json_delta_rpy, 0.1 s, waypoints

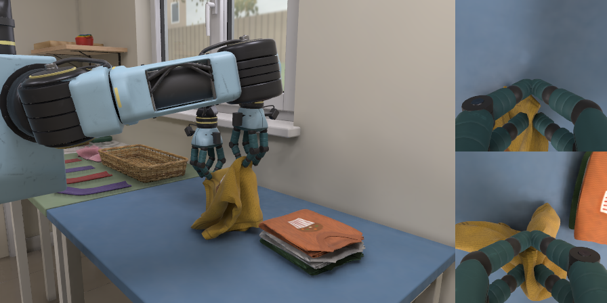R 542 -164 183, 1 4 -100, -10 -99 -4, 0, tips 18 -5 131, 19 5 132, -19 9 130, -19 -10 130. L 542 -8 118, 1 0 -100, 100 -1 1, 0, tips 19 5 131, 19 -4 132, -19 -8 130, -19 9 130. Base. Camera -124 -758 392, 69 69 -21, 71 -70 1

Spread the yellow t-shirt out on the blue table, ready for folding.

{"right": {"position": {"x": 0.1, "y": -2.3, "z": 19.2}, "rotation": {"roll": -2.0, "pitch": 0.3, "yaw": 0.1}, "thumb": {"thumb_x": 0.0, "thumb_y": 22.8, "thumb_z": -14.1}, "index": {"index_x": 0.0, "index_y": -34.5, "index_z": -25.7}, "middle": {"middle_x": 0.0, "middle_y": -29.0, "middle_z": -18.7}, "ring": {"ring_x": 0.0, "ring_y": 29.6, "ring_z": -19.0}}, "left": {"position": {"x": 0.1, "y": 0.3, "z": 27.7}, "rotation": {"roll": -0.2, "pitch": 0.4, "yaw": 0.0}, "thumb": {"thumb_x": -0.1, "thumb_y": -22.5, "thumb_z": -13.9}, "index": {"index_x": 0.0, "index_y": 34.7, "index_z": -24.9}, "middle": {"middle_x": 0.0, "middle_y": 29.3, "middle_z": -18.8}, "ring": {"ring_x": 0.0, "ring_y": -29.0, "ring_z": -18.8}}, "base": {"forward": -0.4, "left": 0.1, "turn_left": 0.1}}
